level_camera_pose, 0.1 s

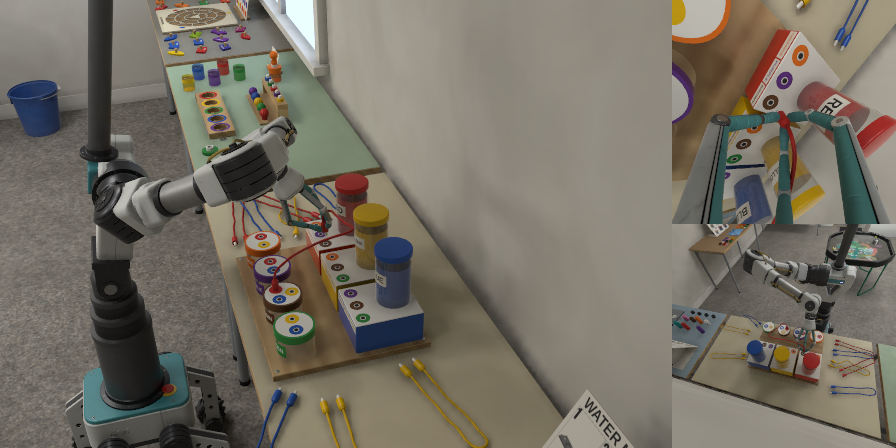R -65 1064 1664, 51 85 16, 79 -53 29, 12, tips 0 -13 197, 10 6 198, -10 6 197. Base. Camera 1224, -2 54 84, 100 3 0
R484766666551585516579447529012t500500500i500500500m500500500 B500500500

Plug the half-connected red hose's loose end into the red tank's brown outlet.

R484768666551585516579447529022t500523491i471484485m528484486
